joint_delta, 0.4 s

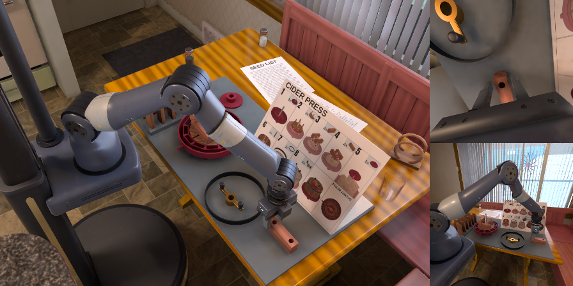R joints 47 65 61 0 54 -142, 452 -419 804, 0 0 -100, 100 10 0, 42. Torso joints 513. Base. Camera -15 -916 1862, 32 60 -73, 88 -48 0

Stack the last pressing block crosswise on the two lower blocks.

R500518495500486500500 B500500500
